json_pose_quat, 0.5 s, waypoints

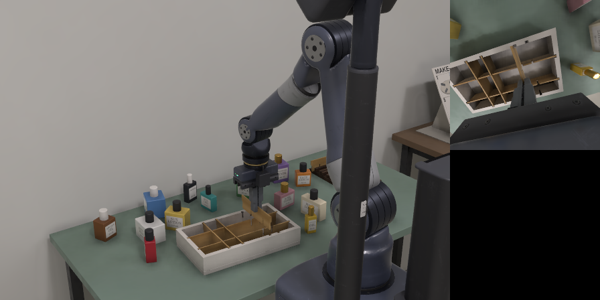R 394 51 105, -1 0 -100, -7 -100 1, 2. Base. Camera -799 908 899, 77 -49 -39, -55 -84 -2
{"arm": {"position": [0.394, 0.051, 0.105], "rotation": [0.002, 0.999, -0.037, -0.005], "gripper": 0.002}, "base": [0.000, 0.000, 0.000]}

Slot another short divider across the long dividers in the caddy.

{"arm": {"position": [0.395, 0.050, 0.100], "rotation": [0.001, 0.999, -0.036, -0.005], "gripper": 0.000}, "base": [0.000, 0.000, 0.001]}
